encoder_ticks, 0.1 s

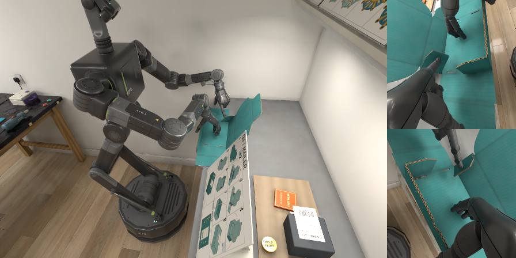R joints 63 6 -89 85 48 -76 56, 404 84 854, -28 -15 -95, 86 40 -32, 96, tips 16 -12 123, 21 100 126, 3 105 124, -13 98 121, -28 99 105. L joints 26 32 -12 86 57 -88 -50, 464 299 859, -8 15 -98, -49 86 17, 96, tips 15 16 122, 28 -150 88, 5 -40 64, -10 -38 59, -21 -38 54. Torso joints 370. Base. Camera 491 -794 1606, -14 76 -64, 99 15 -4
2767,2117,1037,3012,2592,1186,2691,96,16,-12,123,21,100,126,3,105,124,-13,98,121,-28,99,105,2339,2418,1909,3021,2694,1051,1478,96,15,16,122,28,-150,88,5,-40,64,-10,-38,59,-21,-38,54,370,0,0,2048

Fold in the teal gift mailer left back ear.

2762,2113,1036,2994,2611,1187,2675,96,15,-10,124,21,100,126,4,105,125,-13,98,121,-28,99,105,2330,2393,1897,3041,2655,1069,1541,93,15,16,122,26,-144,96,6,-39,65,-10,-37,59,-20,-38,54,370,0,0,2048
